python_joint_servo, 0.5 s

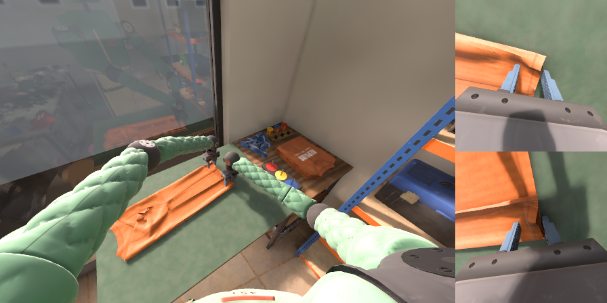R joints 29 25 -44 87 -137 91 10, 747 -154 15, -5 9 -100, 46 -88 -10, 43. L joints 73 -2 -119 39 -81 62 71, 922 -62 14, -3 6 -100, 46 -89 -7, 43. Torso joints 915. Base. Head -12 43. Camera 147 -20 879, 71 -15 -69, -20 -98 0
right.servo_j([0.503, 0.445, -0.766, 1.511, -2.399, 1.589, 0.166])
right.gripper.move(0.043)
left.servo_j([1.266, -0.033, -2.080, 0.688, -1.411, 1.080, 1.242])
left.gripper.move(0.043)
torso.move(0.915)
base.move(0.000, 0.000, 0.000)
head.move(-0.203, 0.751)

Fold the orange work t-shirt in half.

right.servo_j([0.493, 0.438, -0.748, 1.503, -2.354, 1.579, 0.151])
right.gripper.move(0.024)
left.servo_j([1.267, -0.031, -2.089, 0.693, -1.414, 1.099, 1.248])
left.gripper.move(0.025)
head.move(-0.205, 0.751)
